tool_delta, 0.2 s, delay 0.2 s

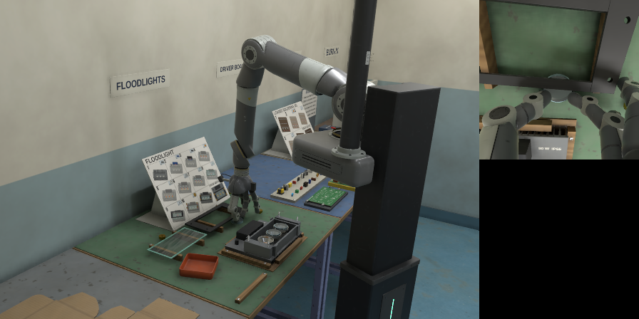R 32 794 1743, 0 100 0, 51 0 86, 25, tips 0 -24 176, 30 96 176, 0 24 178, -30 95 176. Base. Camera 830, 1 31 95, 100 -4 0

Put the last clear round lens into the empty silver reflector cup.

R485510499500500500485t500511496i500500500m500480493r500500501 B500500500
